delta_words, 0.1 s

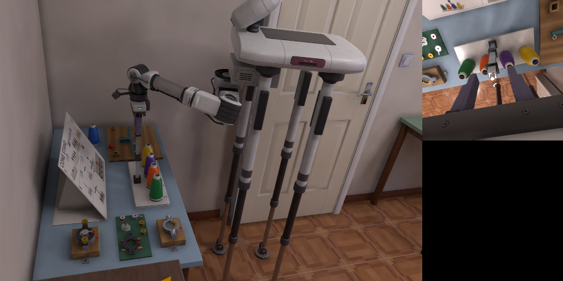R -219 709 1319, 0 100 -1, -28 1 96, 48. Base. Camera 998, 5 49 87, 99 -11 0

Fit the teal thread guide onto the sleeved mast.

R left 7 up 44 away 8 open 1 B500500500
